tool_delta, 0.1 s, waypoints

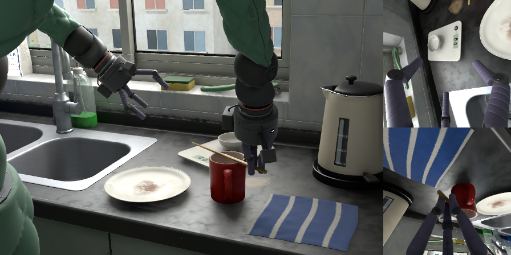R 116 405 966, 4 93 35, -77 26 -59, 10. L -111 348 1265, 72 69 2, -33 37 -87, 102. Camera 505, -1 31 95, 100 4 0

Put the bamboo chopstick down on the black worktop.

R500500500500500500525 L500500501499501500500
